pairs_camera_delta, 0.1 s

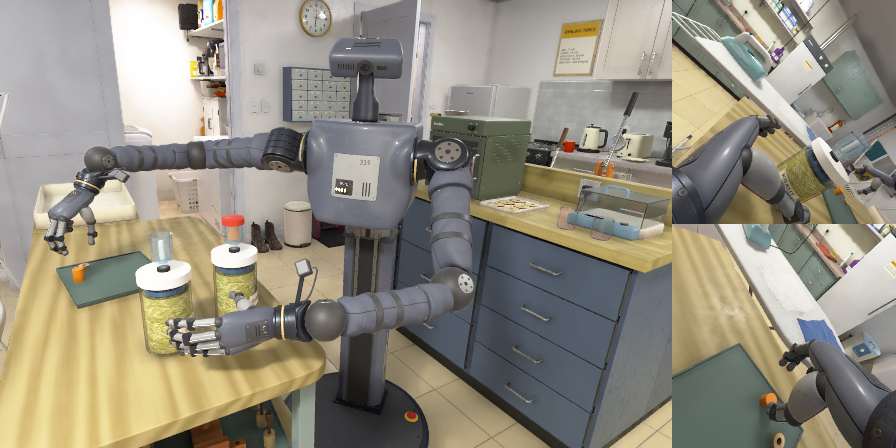R -643 52 1032, -3 95 31, -44 27 -86, 57, tips 15 11 124, 24 83 125, 6 83 125, -10 40 66, -21 39 60. L -238 154 750, -82 -14 55, 57 -26 78, 96, tips 15 20 118, 21 -114 120, 3 -114 121, -13 -115 117, -29 -112 97. Base. Camera 502, 4 -95 -31

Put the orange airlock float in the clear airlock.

R: position x=-19 y=+23 z=+22 rotation rx=-0.2 ry=+3.1 rz=+1.0 grip=-1 thumb thumb_x=+0 thumb_y=+0 thumb_z=+0 index index_x=+0 index_y=+0 index_z=+0 middle middle_x=+0 middle_y=+0 middle_z=+0 ring ring_x=+0 ring_y=+0 ring_z=+0 little little_x=+0 little_y=+0 little_z=+0 | L: position x=+0 y=+0 z=+0 grip=-1 thumb thumb_x=+1 thumb_y=+1 thumb_z=+0 index index_x=+0 index_y=+0 index_z=+0 middle middle_x=+0 middle_y=+0 middle_z=+1 ring ring_x=+0 ring_y=+1 ring_z=+0 little little_x=+0 little_y=-1 little_z=-1
